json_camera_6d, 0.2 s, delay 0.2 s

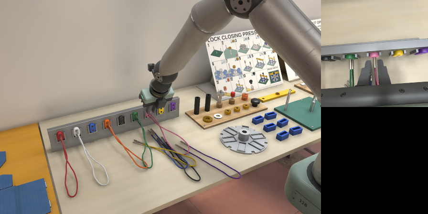R -36 10 1032, -23 54 81, 88 -23 41, 13. Camera 606, 0 -87 -49
{"arm": {"position": [-0.036, 0.010, 1.032], "rotation": [-0.405, -0.812, 0.420, 0.884, -0.231, 0.406], "gripper": 0.013}}

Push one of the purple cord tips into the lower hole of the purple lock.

{"arm": {"position": [0.012, 0.009, 0.985], "rotation": [-0.485, -0.762, 0.430, 0.839, -0.267, 0.474], "gripper": 0.013}}
